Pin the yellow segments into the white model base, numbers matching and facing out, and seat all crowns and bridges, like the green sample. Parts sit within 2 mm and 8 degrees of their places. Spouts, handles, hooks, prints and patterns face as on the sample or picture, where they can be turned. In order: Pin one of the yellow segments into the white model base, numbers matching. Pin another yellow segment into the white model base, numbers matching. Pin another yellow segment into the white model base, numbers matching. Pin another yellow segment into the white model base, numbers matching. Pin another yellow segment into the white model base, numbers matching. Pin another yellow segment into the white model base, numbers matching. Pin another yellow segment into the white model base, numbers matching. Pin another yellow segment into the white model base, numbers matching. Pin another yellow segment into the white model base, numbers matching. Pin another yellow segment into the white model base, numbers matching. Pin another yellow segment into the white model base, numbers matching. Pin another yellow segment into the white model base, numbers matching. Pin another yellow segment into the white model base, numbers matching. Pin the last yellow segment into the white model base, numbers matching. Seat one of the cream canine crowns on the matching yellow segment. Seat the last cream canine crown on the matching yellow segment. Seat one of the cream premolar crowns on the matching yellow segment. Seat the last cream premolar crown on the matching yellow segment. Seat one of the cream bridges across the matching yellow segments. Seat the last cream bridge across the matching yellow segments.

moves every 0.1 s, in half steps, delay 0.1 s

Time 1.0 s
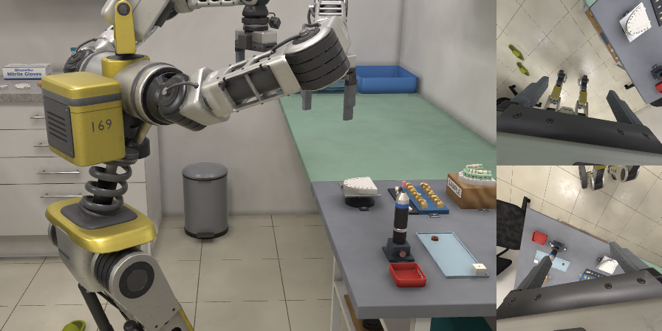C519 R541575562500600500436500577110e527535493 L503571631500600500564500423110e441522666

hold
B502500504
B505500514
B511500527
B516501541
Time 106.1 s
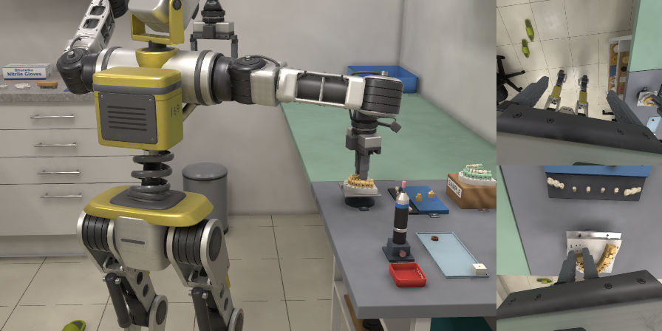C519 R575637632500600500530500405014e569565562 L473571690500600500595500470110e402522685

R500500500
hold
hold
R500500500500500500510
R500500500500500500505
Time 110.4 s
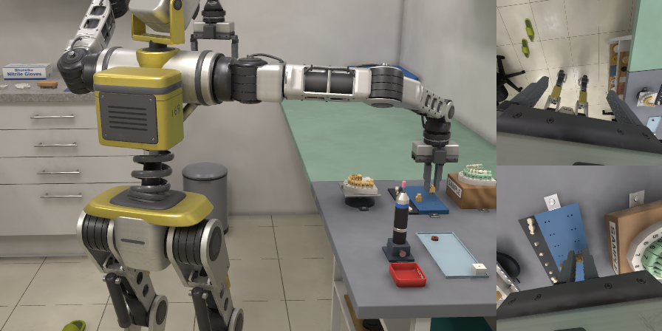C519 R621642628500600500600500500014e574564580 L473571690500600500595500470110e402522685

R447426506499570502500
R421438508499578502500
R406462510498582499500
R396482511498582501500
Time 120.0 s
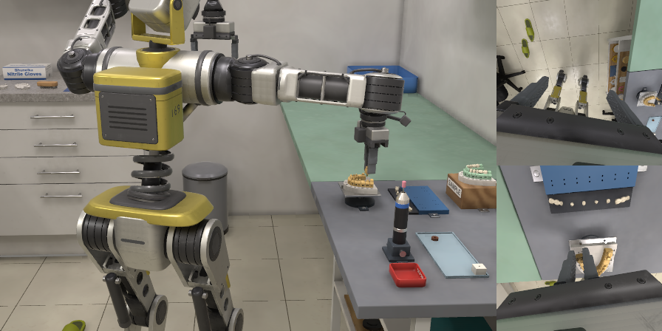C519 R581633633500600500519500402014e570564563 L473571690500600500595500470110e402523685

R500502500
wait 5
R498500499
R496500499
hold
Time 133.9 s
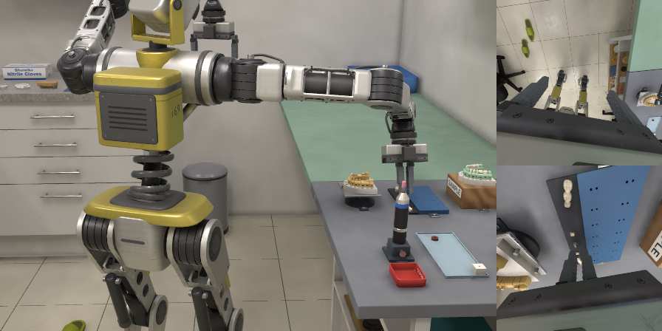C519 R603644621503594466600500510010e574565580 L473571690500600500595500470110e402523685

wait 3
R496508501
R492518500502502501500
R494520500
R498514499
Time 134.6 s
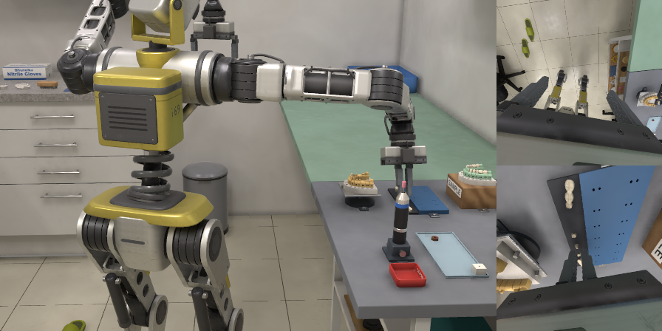C519 R602646622503594466600500509010e574565580 L473571690500600500595500470110e402523685

R500510500
R500506500
hold
hold
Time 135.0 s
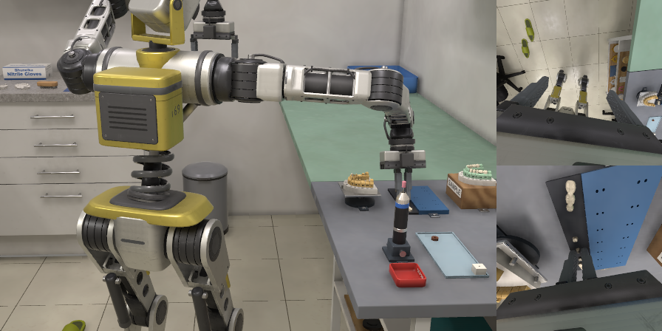C519 R602648621503594466600500509010e574565580 L473571690500600500595500470110e402523685

R500500500500500500497
hold
hold
R500500500500500500497
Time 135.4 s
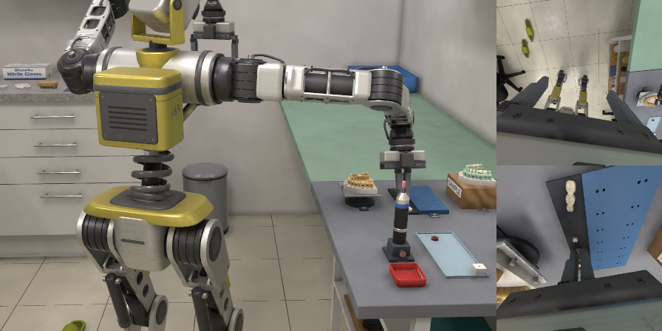C519 R602648621503594466600500509006e574565580 L473571690500600500595500470110e402523685

hold
hold
R500500500500500500504
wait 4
R500490500
R498474499500496500500
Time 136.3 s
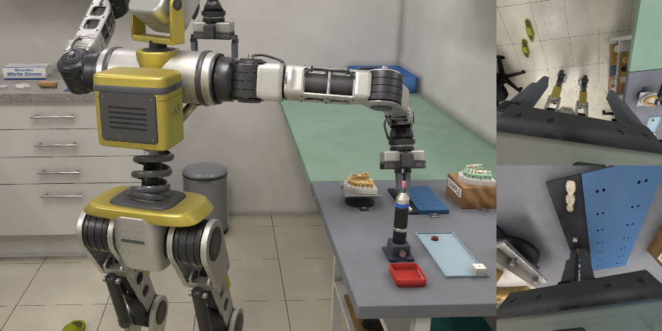C519 R602648621503594466600500509005e574565580 L473571690500600500595500470110e402523685

R492444500500480500500
R482418499500462500500
R455412498500450500500
R426422499498444501500
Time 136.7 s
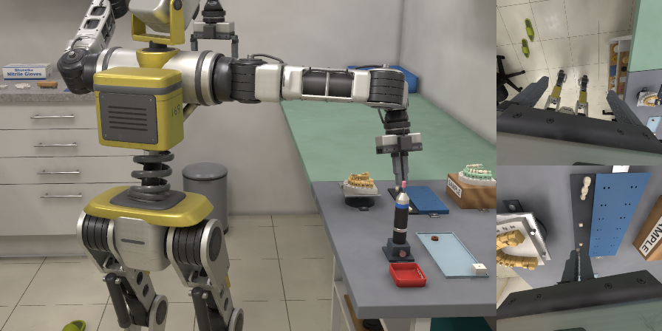C519 R599634621510594468596500528005e573563574 L473571690500600500595500470110e402523685

R401452498498442501500
R388484499499442502500e488506466 Le500500500
R399506498499450502500
R421516500499462502500
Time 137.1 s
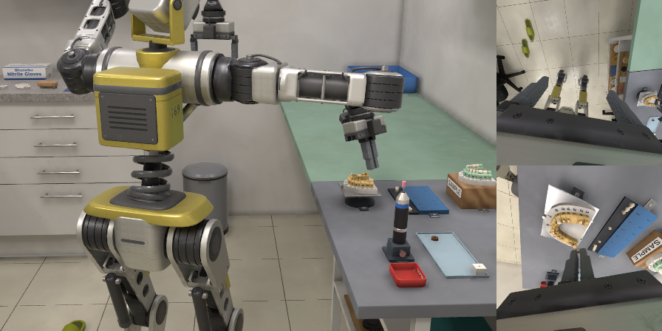C519 R577626621523594475575499566005e570563564 L473571690500600500595500470110e402523685

R455522498499478502500
R484522500
hold
R500504500
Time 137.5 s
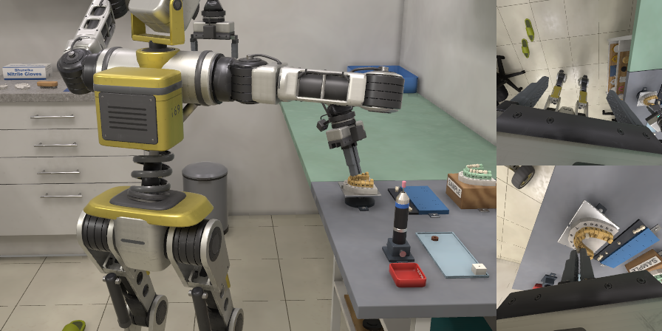C519 R569630620525594478565500576005e570563563 L473571690500600500595500470110e402523685

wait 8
R499502502
R501504502
hold
hold
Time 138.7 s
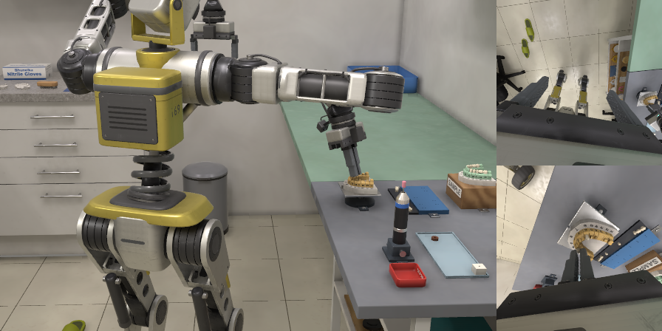C519 R569630621525594478565500576005e570563564 L473571690500600500595500470110e402523685

hold
R498502499
hold
R501502498
hold
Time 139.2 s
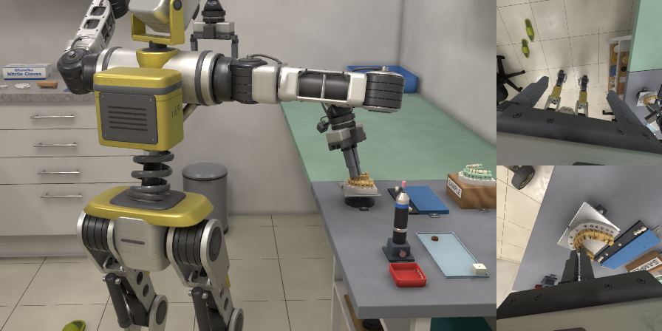C519 R569631621525594478565500576005e570563564 L473571690500600500595500470110e402523685

R500500500
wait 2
R500502500
R500504500
R500504500
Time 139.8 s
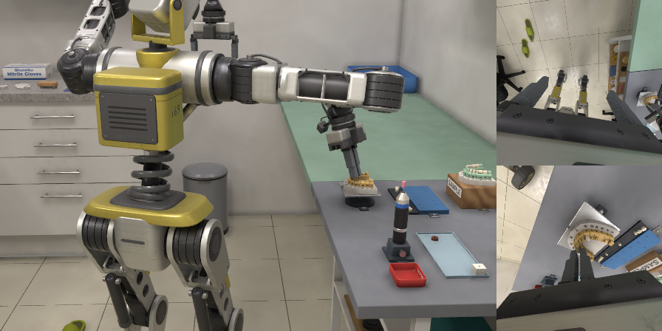C519 R569631621525594478565500576005e570563564 L473571690500600500595500470110e402523685

hold
R500504500
R500506500
R500506500
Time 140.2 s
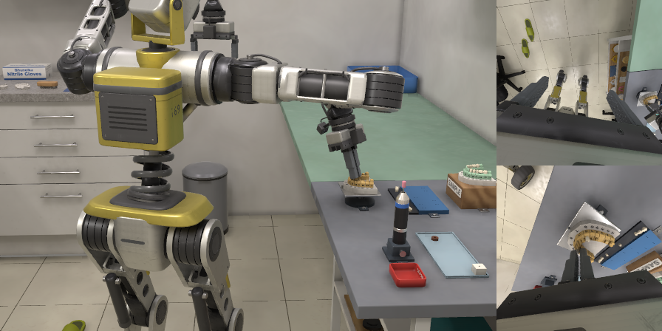C519 R569632621525594478565500576005e570563564 L473571690500600500595500470110e402523685

R500508500
R500510500
R500500500
hold
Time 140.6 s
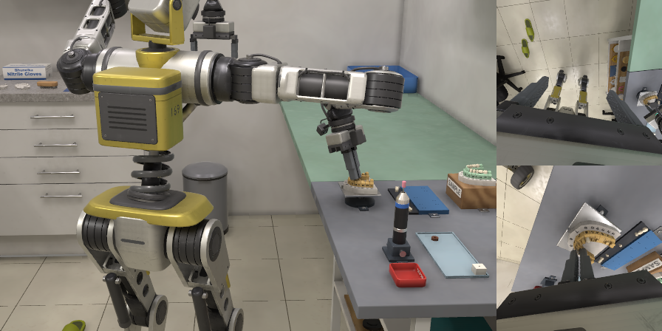C519 R569632621526594478565500576005e570563564 L473571690500600500595500470110e402523685

hold
hold
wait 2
R500500500500500500510
R500500500500500500505
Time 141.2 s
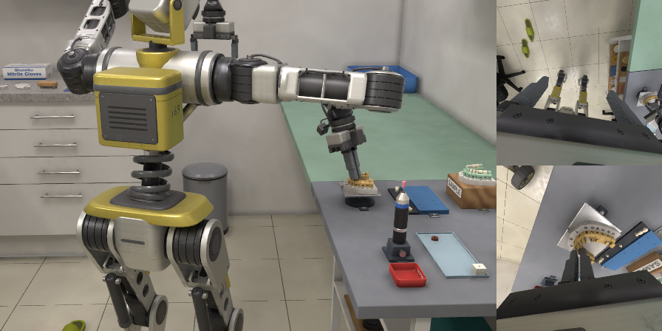C519 R569632621525594478565500576005e570563564 L473571690500600500595500470110e402523685

hold
R500492500
R502482501
R526482497505512503500
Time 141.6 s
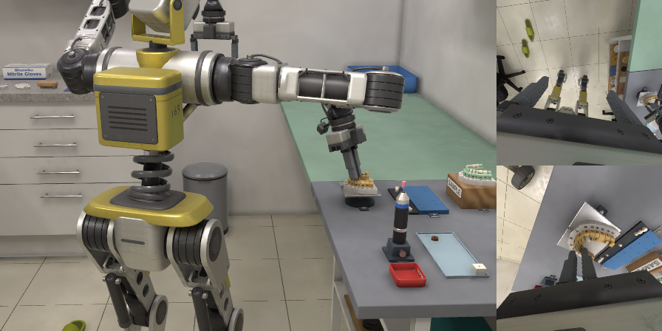C519 R569631621525594478565500576010e570563564 L473571690500600500595500470110e402523685

R557488495511530511500
R583494491515542514500
R600500491519550513500
R602518492522552512500
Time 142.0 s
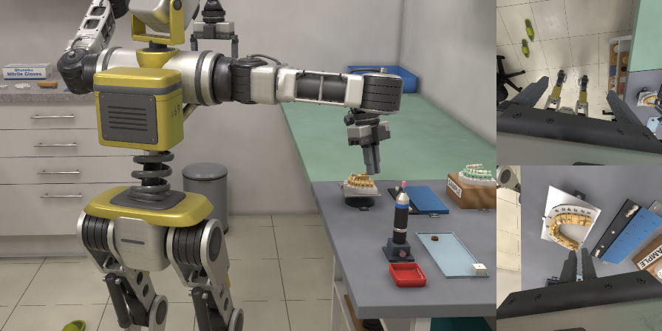C519 R583629619512598482582500558010e568563559 L473571690500600500595500470110e402523685

R595540494524550511500
R571556496523546506500
R544562499518538503500
R518554501512524501500
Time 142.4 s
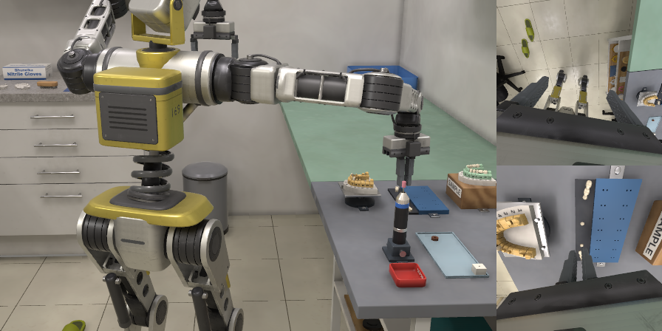C519 R602638618501600497597500524010e568563559 L474571690500600500595500470110e402523685

R506536502
R500518500
hold
hold
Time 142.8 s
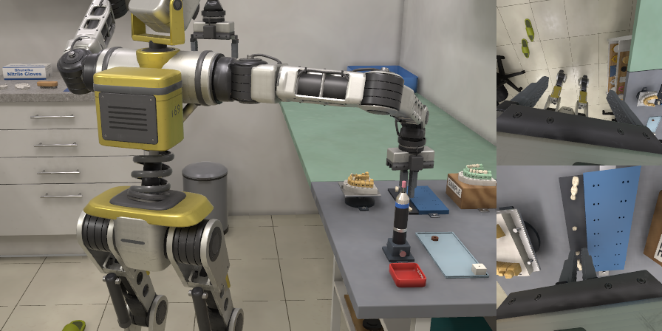C519 R603645619500600500598500517010e569563561 L473571690500600500595500470110e402523685

hold
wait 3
R496510501500504500500
R492520500
R494520498500502500500
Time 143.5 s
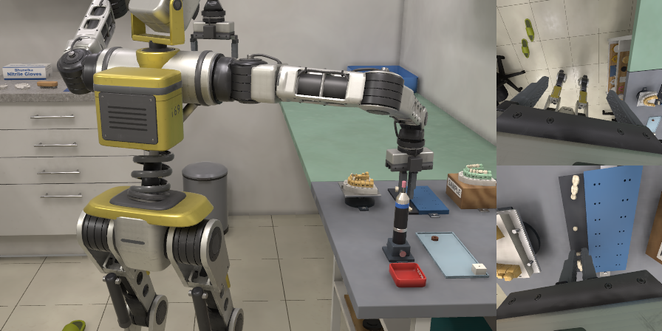C519 R602646619500600500599500516010e569563561 L473571690500600500595500470110e402523685

R498514499
R500510500
R500506500
hold
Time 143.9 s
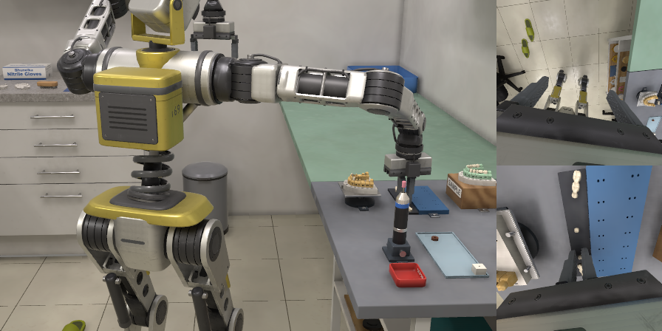C519 R602649619500600500599500515010e569563562 L473571690500600500595500470110e402523685

hold
R500500500500500500497
hold
R500500500500500500497
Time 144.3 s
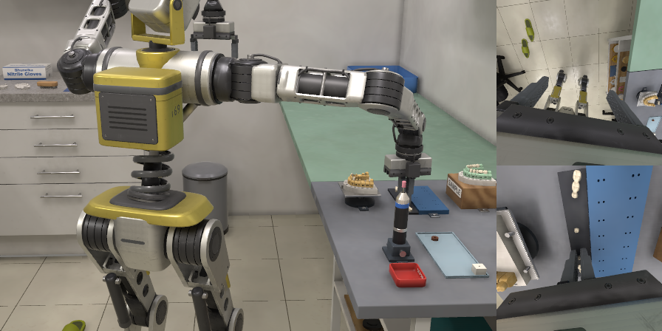C519 R602649619500600500599500515007e569563562 L473571690500600500595500470110e402523685

hold
hold
R500500500500500500504
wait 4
R500490500e497504495
R500476500500504500500e492506490
R496454501500524500500e493504481
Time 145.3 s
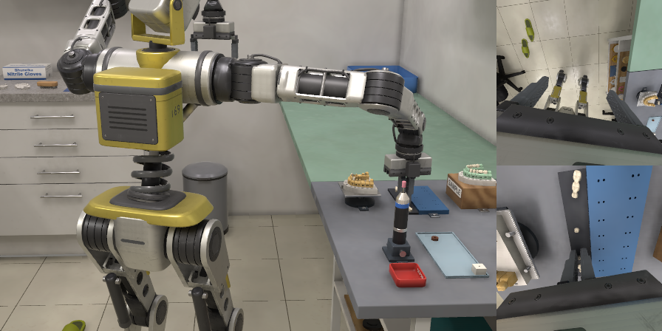C519 R602649619500600500599500515007e569563562 L473571690500600500595500470110e402523685

R486436505499548502500e489502478
R474426512499562502500
R458426518500568500500
R440444523498572499500
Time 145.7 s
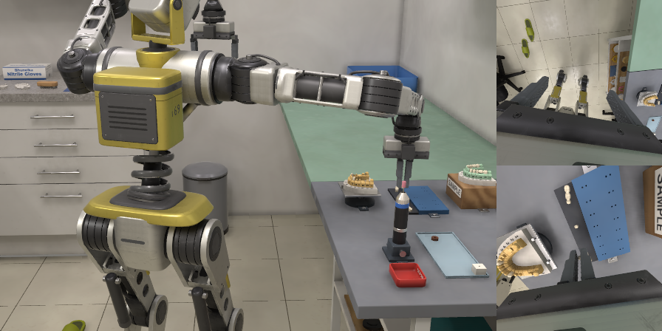C519 R599635620500600501599500484007e567564557 L473571690500600500595500470110e402522685

R426466530498572499500
R418486536500572500500
R416498535501572502500
R428508528499562502500
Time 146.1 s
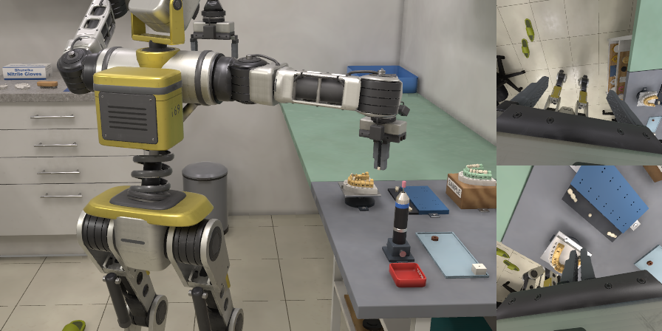C519 R583627626501600500576499435007e567563556 L473571690500600500595500470110e402523685

R444514522500550500500
R470518513500530500500
R491520504
R500514500
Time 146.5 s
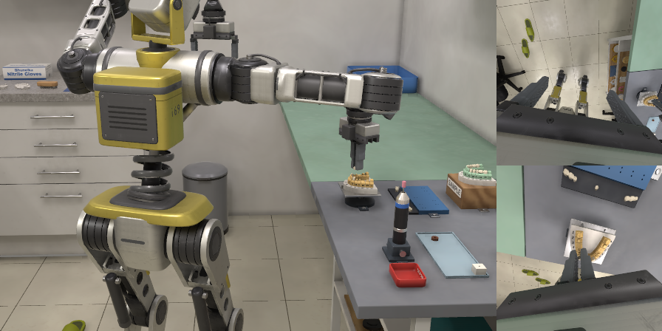C519 R571629631501600500548499412007e568563559 L473571690500600500595500470110e402523685

hold
hold
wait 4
R500502500
hold
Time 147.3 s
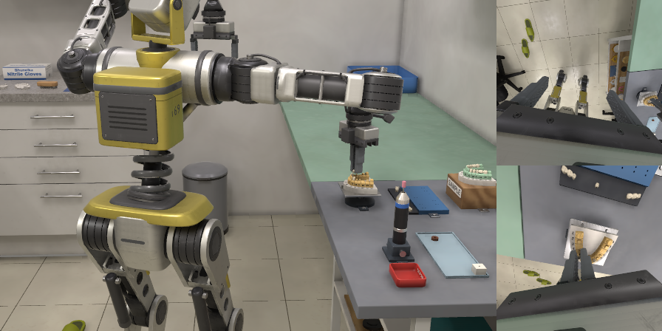C519 R571631631500600500548500412007e568563560 L473571690500600500595500470110e402523685

R500502500
hold
hold
R500502500
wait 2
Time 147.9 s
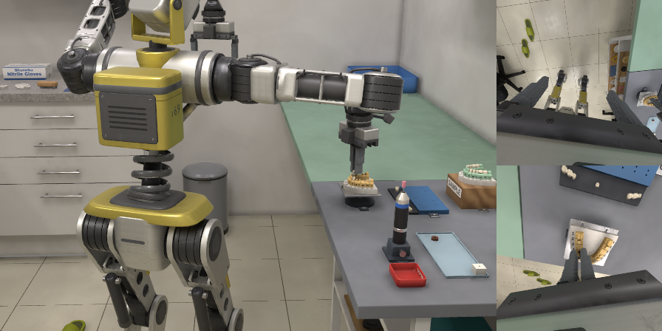C519 R571632631500600500548500412007e568563560 L473571690500600500595500470110e402523685

hold
R500502500
R500504500
hold
R500502500
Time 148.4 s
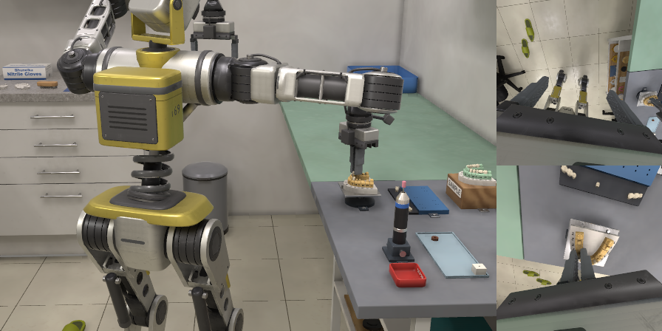C519 R571632631500600500548500412007e568563560 L473571690500600500595500470110e402523685

R500504500
Re497506497
R500506500
R500508500
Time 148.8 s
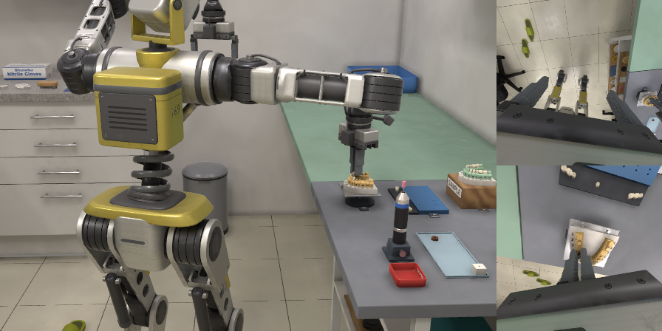C519 R571633631500600500548500412007e568563560 L473571690500600500595500470110e402523685

R500510500
R500510500
R500500500
hold
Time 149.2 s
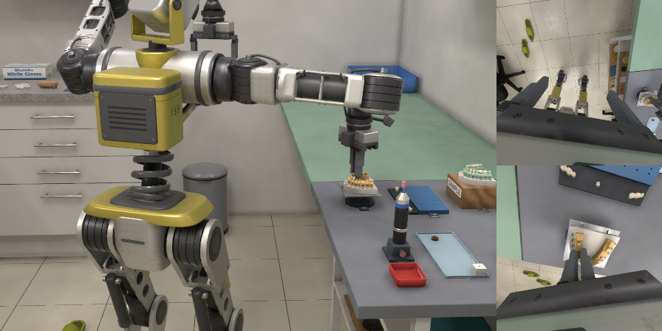C519 R571633631501600500548500412007e568563560 L473571690500600500595500470110e402523685

hold
hold
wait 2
R500500500500500500510
R500500500500498500505
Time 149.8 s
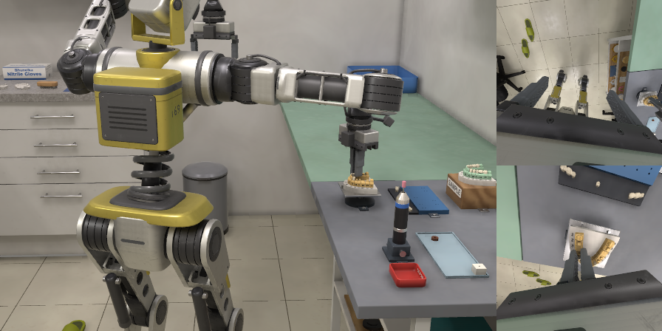C519 R571633631500600500548500412010e568563560 L473571690500600500595500470110e402523685

R500498500
R500490500
R506480500500496500500
R534478497500474500500
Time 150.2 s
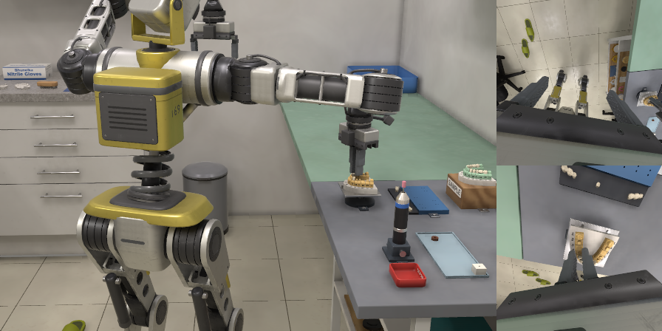C519 R571632630500600500549500413012e568563560 L473571690500600500595500470110e402523685

R566484495500448500500
R585494492500430500500
R596506490500422500500
R593526492502418501500
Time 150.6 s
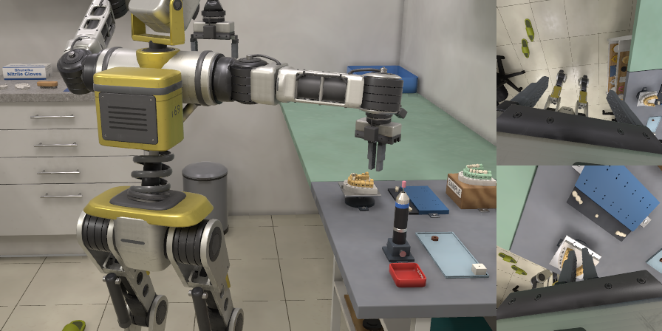C519 R586629629500600500580500440012e568563560 L473571690500600500595500470110e402523685

R583544493500418500500
R557556495500430500500
R532558496500444500500
R513546497501468498500
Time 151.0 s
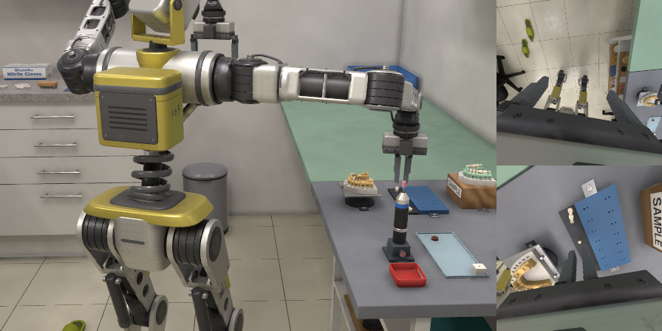C519 R602639628499600500600501491012e571563566 L474571690500600500595500470110e402523685

R502528499
R500512500
R500504500500500500500
hold
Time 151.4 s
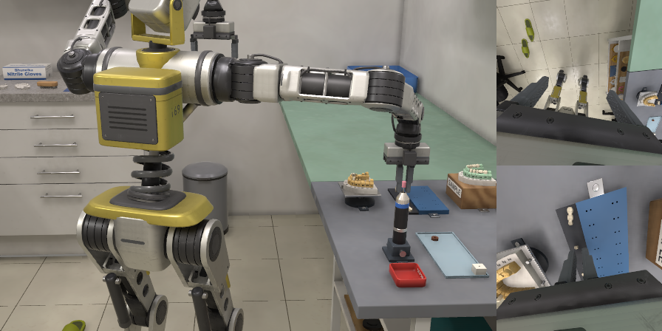C519 R603645628500600500600500500012e571563568 L473571690500600500595500470110e402523685

hold
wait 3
R496510501
R492520500
R494520500
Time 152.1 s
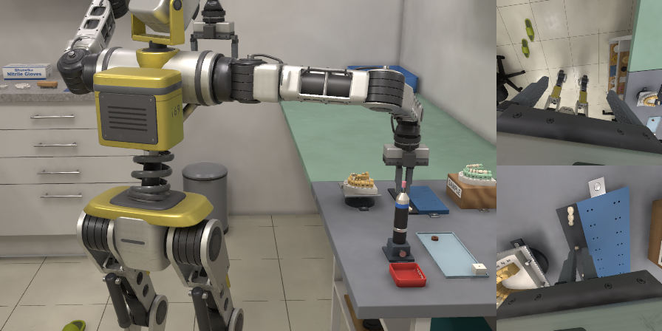C519 R602646628500600500600500500012e571563569 L473571690500600500595500470110e402523685

R498514501
R500510500
R500506500
hold
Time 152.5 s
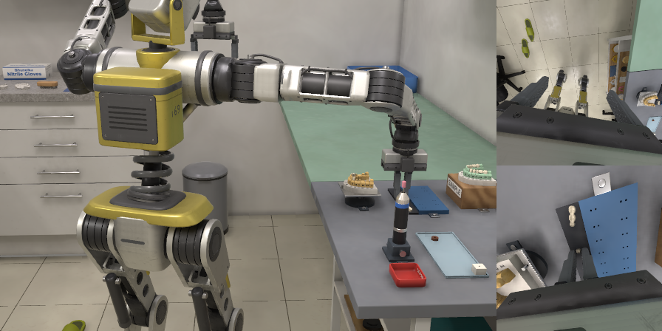C519 R602649628500600500600500500012e572563570 L473571690500600500595500470110e402523685

hold
R500500500500500500496
hold
hold
R500500500500500500497
